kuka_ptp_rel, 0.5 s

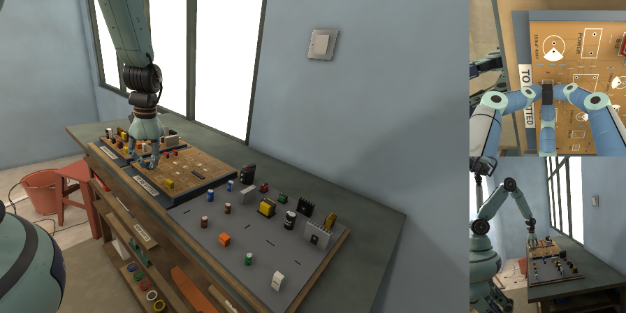R joints -26 29 122 -6 22 61, 353 184 864, 0 1 -100, 86 -50 -1, 13, tips 0 -15 146, 12 7 147, -12 7 147. Torso joints 291. Base. Camera 64 -404 1197, 69 59 -42, 68 -73 9

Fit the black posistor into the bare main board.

PTP_REL {A1 0.22, A2 0.46, A3 0.47, A4 -0.24, A5 -1.61, A6 0.03}
GRIP(0.0)
